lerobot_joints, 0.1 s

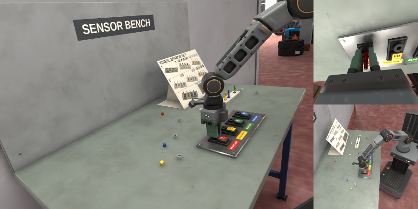R joints 30 57 80 0 44 34, 526 -271 45, 0 0 -100, -90 -43 0, 18. Torso joints 545. Base. Camera 962 292 435, -34 -87 -34, -90 41 -13
{"j1.pos": 30.2, "j2.pos": 56.6, "j3.pos": 79.8, "j4.pos": 0.4, "j5.pos": 43.5, "j6.pos": 34.1, "grip.pos": 20, "t1.pos": 545.2, "forward.pos": 0.0, "left.pos": 0.0, "turn_left.pos": 0.0}

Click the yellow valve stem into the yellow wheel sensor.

{"j1.pos": 30.2, "j2.pos": 56.4, "j3.pos": 79.9, "j4.pos": 0.4, "j5.pos": 43.6, "j6.pos": 34.1, "grip.pos": 20, "t1.pos": 545.3, "forward.pos": 0.0, "left.pos": 0.0, "turn_left.pos": 0.0}
